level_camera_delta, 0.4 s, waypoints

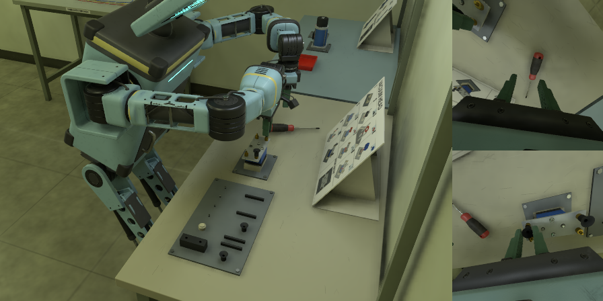R 144 741 1187, 1 100 8, -36 8 -93, 21. L 215 707 1334, 0 100 0, -8 0 100, 44. Base. Camera 856, 0 57 82, 100 -1 0

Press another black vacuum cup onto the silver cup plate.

R501501501500500499479 L500501500499499499500 B500500500
